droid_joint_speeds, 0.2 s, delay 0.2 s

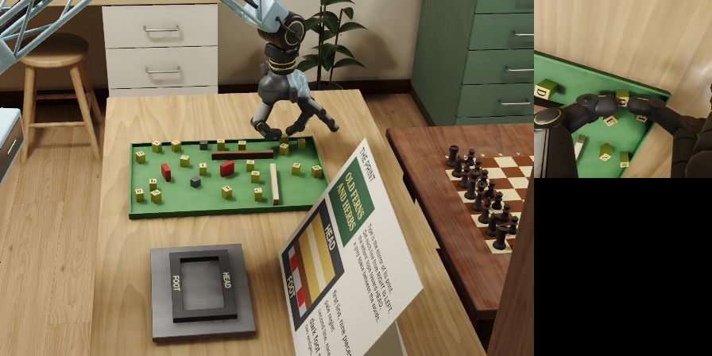R joints -31 52 8 81 -10 44 17, 715 470 34, 6 3 -100, 90 43 7, 10, tips 0 -19 158, 30 118 162, 0 15 160, -30 118 162. Torso joints 514. Camera 698 -1245 1030, -1 84 -55, 100 3 3

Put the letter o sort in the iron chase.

[0.06, -0.21, 0.01, 0.13, 0.03, 0.06, -0.01, 1.00, 0.000, 0.000, 0.000, 0.000, -0.024, 0.013, 0.000, -0.006, 0.000, 0.000, -0.024, 0.013, 0.000]
